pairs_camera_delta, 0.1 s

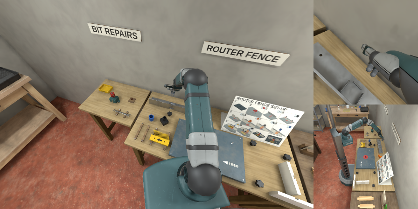R 132 -67 1066, -16 77 61, 22 -57 79, 0, tips 65 96 80, 23 81 105, 5 84 111. Base. Camera 925, 0 -62 -78

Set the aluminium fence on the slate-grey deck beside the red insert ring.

position x=-2 y=+12 z=-10 rotation rx=-8.0 ry=+3.0 rz=+8.5 thumb thumb_x=+0 thumb_y=+0 thumb_z=+0 index index_x=+0 index_y=+0 index_z=+0 middle middle_x=+0 middle_y=+0 middle_z=+0 | base forward=+0 left=+0 turn_left=+0.0
